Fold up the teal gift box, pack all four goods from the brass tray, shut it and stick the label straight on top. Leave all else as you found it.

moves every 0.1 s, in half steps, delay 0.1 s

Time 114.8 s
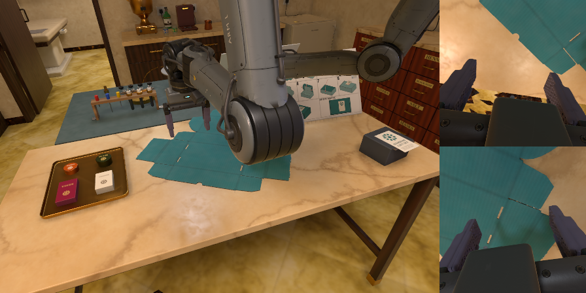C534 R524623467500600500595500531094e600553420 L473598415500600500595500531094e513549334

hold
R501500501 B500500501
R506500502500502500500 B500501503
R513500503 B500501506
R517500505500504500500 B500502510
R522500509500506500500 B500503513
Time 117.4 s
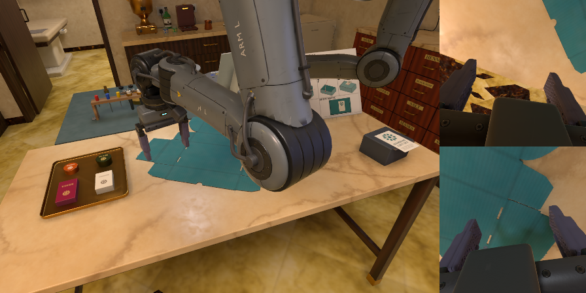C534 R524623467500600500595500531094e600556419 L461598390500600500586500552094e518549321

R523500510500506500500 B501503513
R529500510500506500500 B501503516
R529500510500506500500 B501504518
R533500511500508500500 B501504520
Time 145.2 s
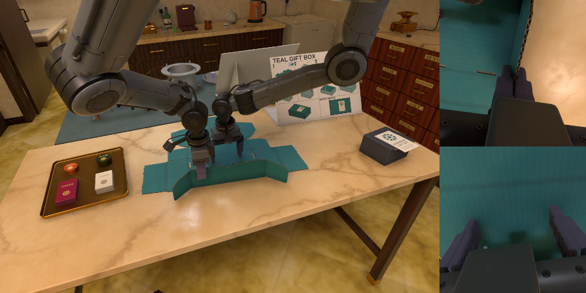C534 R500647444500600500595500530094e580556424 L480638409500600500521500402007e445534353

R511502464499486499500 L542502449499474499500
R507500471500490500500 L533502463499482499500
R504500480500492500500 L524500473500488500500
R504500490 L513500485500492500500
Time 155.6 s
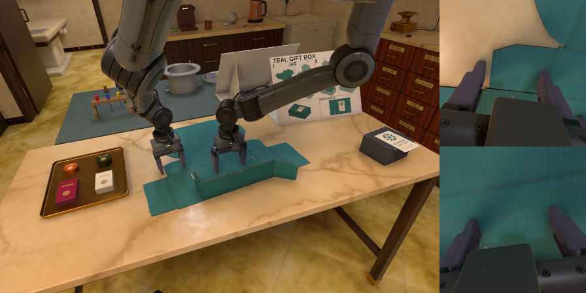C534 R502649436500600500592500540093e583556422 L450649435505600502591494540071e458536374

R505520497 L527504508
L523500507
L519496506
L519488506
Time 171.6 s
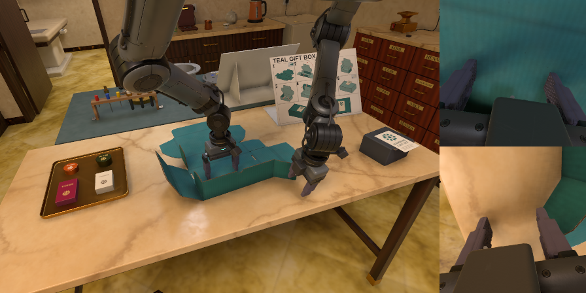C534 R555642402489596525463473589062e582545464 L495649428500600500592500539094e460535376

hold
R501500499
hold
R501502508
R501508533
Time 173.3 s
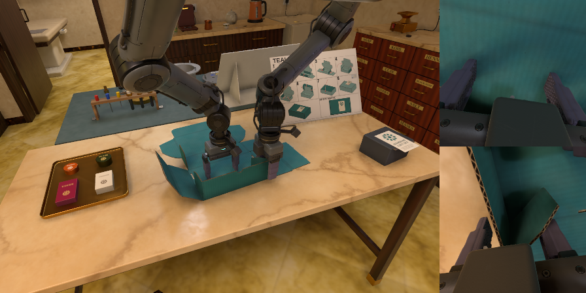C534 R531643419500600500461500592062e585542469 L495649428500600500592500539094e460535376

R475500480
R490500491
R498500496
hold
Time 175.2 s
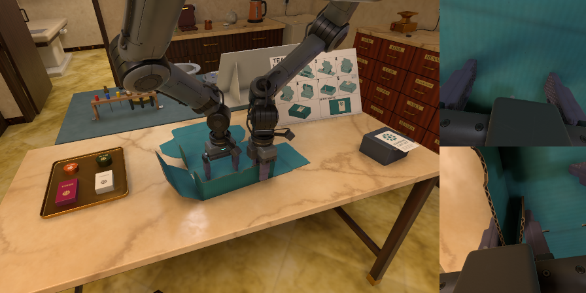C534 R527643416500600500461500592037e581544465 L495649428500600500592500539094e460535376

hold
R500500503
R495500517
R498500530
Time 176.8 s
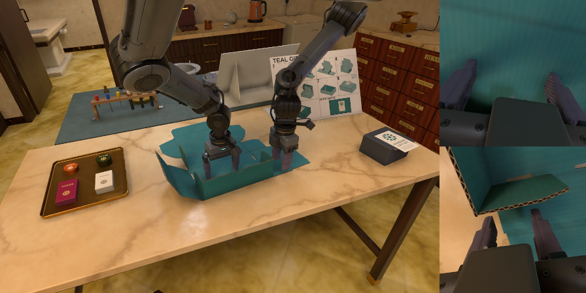C534 R546643430500600500460500592048e597536477 L495649428500600500592500540094e460535376

R505492512500518500522
R507480528500534500500
R508474542500546500500
R504472547500554500500
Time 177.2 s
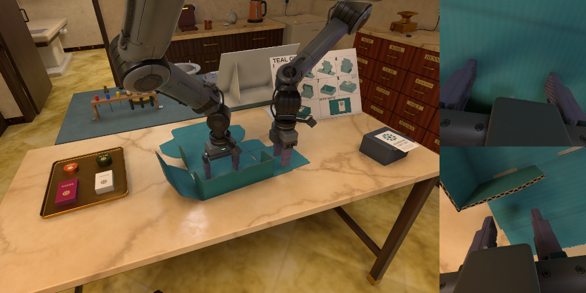C534 R547640434500600500477500597048e600534478 L495649428500600500592500540094e460535376

R499478550500558500500
R490486550499558501500e516490506
R482496551497556500500
R472504553497558500500
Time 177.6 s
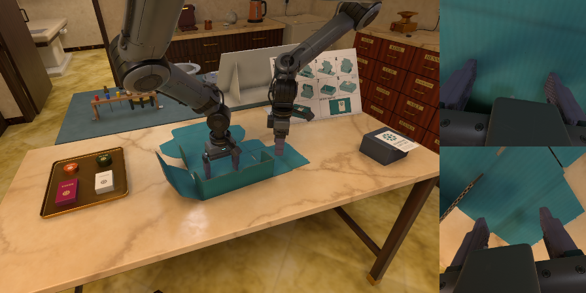C534 R546636445499600500521501598070e607532479 L495649428500600500592500540094e460535376

R470508549497558503500
R470508549497556503500
R472508550497556503500
R469508550497558503500
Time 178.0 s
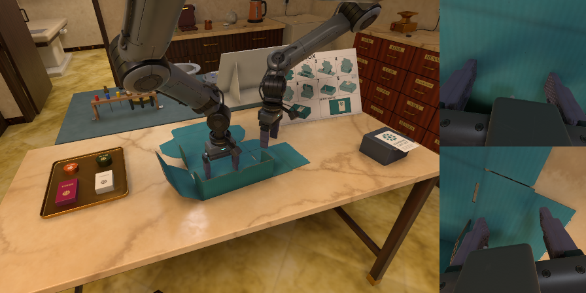C534 R539638457497600498561503579070e607533478 L495649428500600500592500540094e460535376

R470508551497558500500e483506498
R470512549497554500500
R478532537499540501500
R488554519499524501500
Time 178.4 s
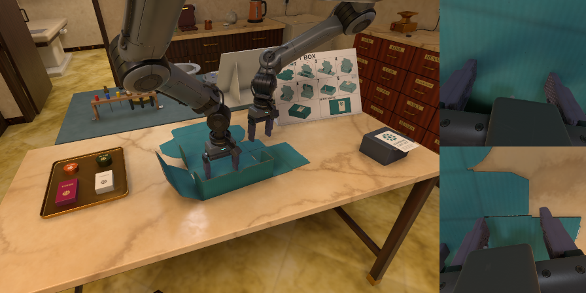C534 R532640468495600497588505547070e603535477 L495649428500600500592500540094e460535376

R496550507501512501500
R499532501
R493516493
R485504490 L501516493
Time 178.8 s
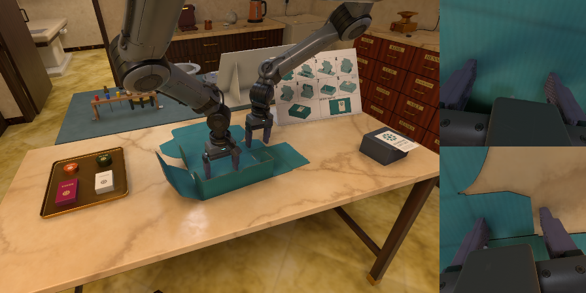C534 R530649470495600498592506539070e599538473 L495649428500600500592500540094e460535376

R479502487497500503500 L504518493
R481500488 L507518493
R485496492499500504500
R487492494
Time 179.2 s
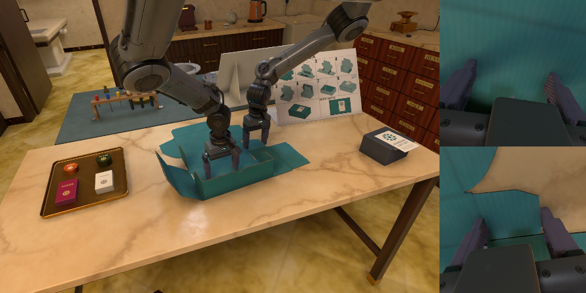C534 R528649469496600498592505539072e597539472 L495649428500600500592500540094e460535376

R487484494
R487478494
R484470491
R482462490
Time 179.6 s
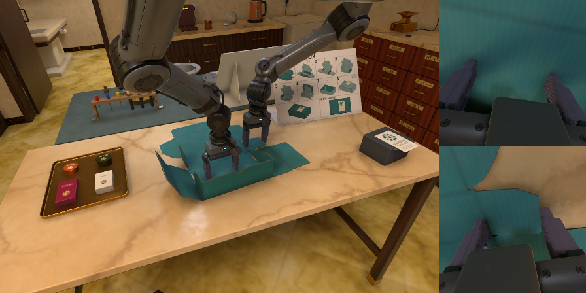C534 R528646469495600498592505539072e598539473 L495649428500600500592500540094e460535376

R477458487e501490511
R477462487
R493478493496498507500 L502518491
R513500503495498512500 L499516492
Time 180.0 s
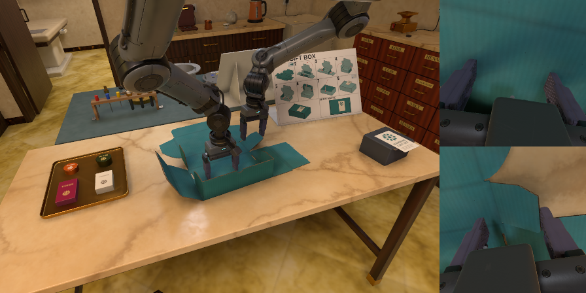C534 R525638468495600498592506539072e598537475 L495649428500600500592500540094e460535376

R526526510497500513500
R526542510497500513500
R517546505495500512500
R507536501496500510500
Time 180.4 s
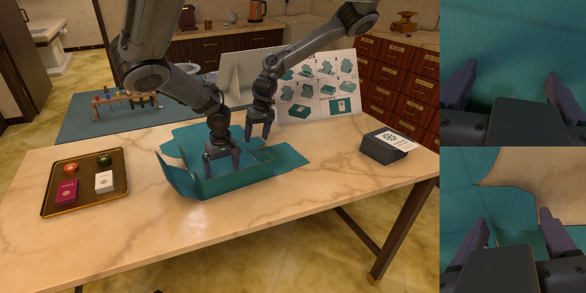C534 R529644470486599494591515539070e604536475 L495649428500600500592500540094e460535376

R493518493496500507500 L501518493
R481500491496500507500 L502518491
R480480493494500516500 L504518493
R488466492491500522500
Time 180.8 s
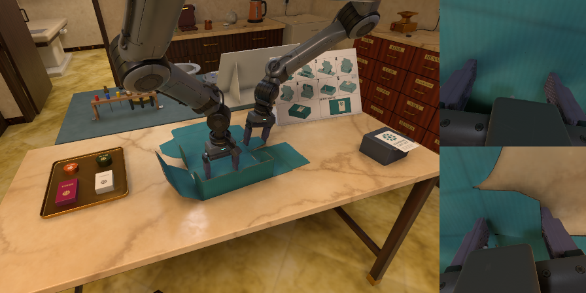C534 R527647469479597491590522539072e605537473 L495649428500600500592500540094e460535376

R484456491489500525500
R481454488489500525500
R477460487493500517500e519486509 L502518491
R472468486
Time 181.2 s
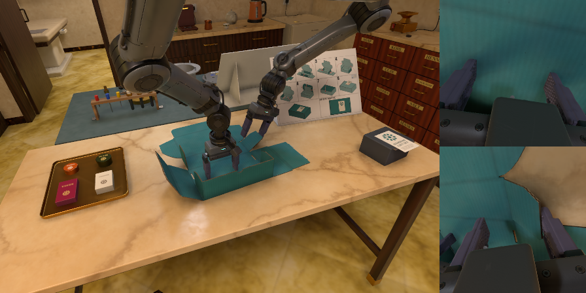C534 R524637467463591484584540536070e613533475 L495649428500600500592500540094e460535376

R465474485
R463480481 L499516492
R465488482
R464494484
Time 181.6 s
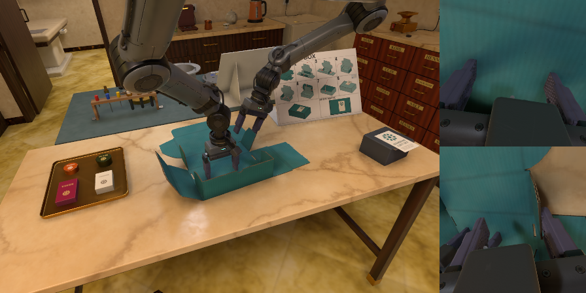C534 R516632464462591483583542536070e611533476 L495649428500600500592500540094e460535376

R461502481
R456508480
R459516480
R462522482
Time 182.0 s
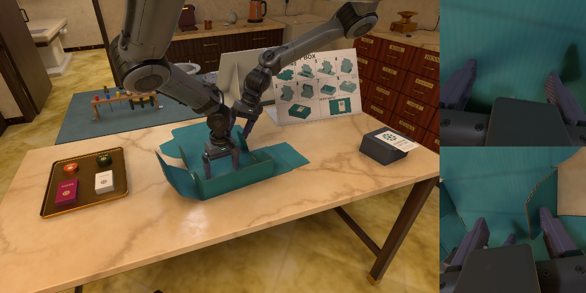C534 R507633460462591483583542536070e604537474 L495649428500600500592500540094e460535376

R469530483
R474534487
R481532491
R490528494
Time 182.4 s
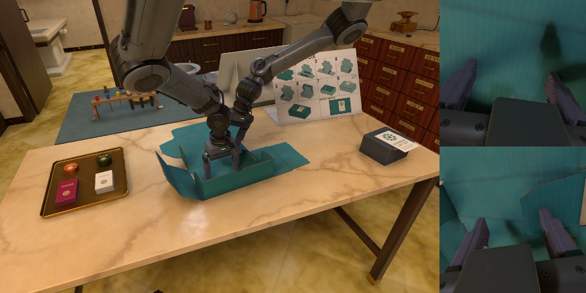C534 R500639457462591483583542536070e595541470 L495649428500600500592500540094e460535376

R496522496e486504498
R500514497
R503496500
R507480501
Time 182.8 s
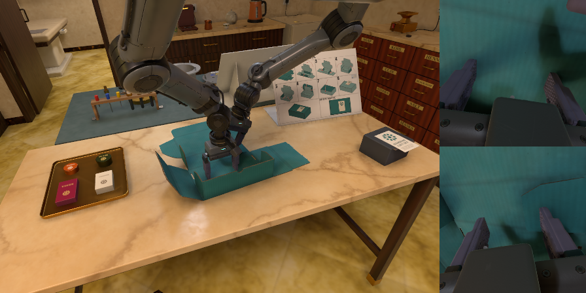C534 R499643456462591483583542536070e592542469 L495649428500600500592500540094e460536376

R516470503
R523466507
R529468510
R535472512
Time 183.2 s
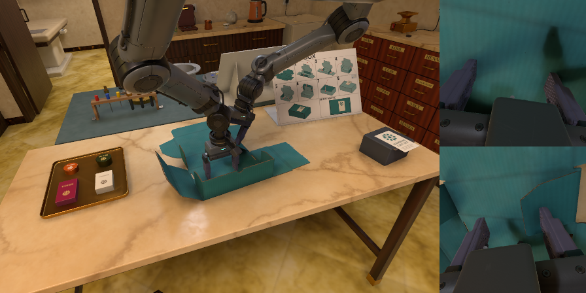C534 R502636458462591484583542536070e597540471 L495649428500600500592500540094e460536376

R539478516
R541486517
R539496513
R533502511
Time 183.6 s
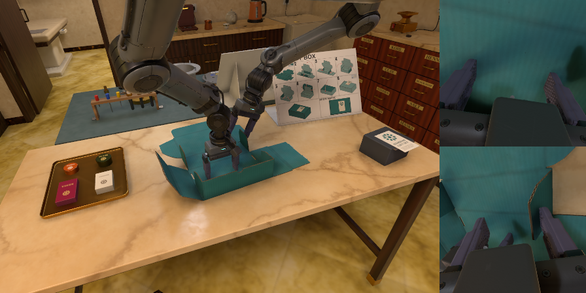C534 R511631462462591484583542536070e605536474 L495649428500600500592500540094e460536376

R520502507
hold
hold
hold
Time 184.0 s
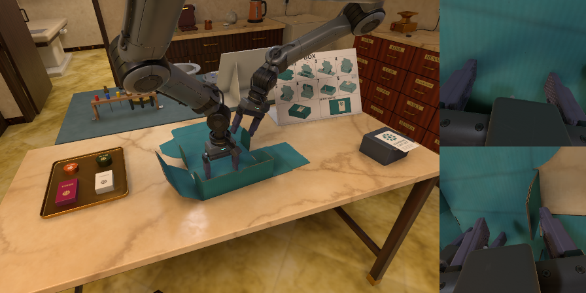C534 R514632463462591483583542536070e609535475 L495649428500600500592500540094e460536376

hold
R518490473e520490502
R538480451
R570486445504500493500
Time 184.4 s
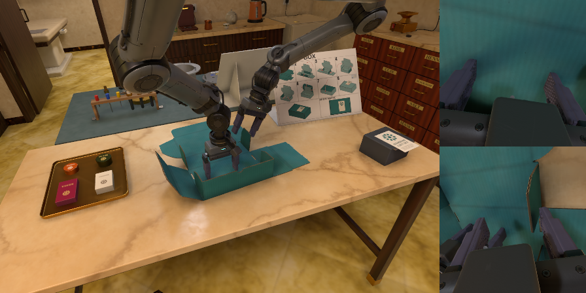C534 R517630459462591483583542536070e611534475 L495649428500600500592500540094e460536376

R598498453507500483500
R616514475511500472500
R622528496514500467500
R621538503514500467500e523484501
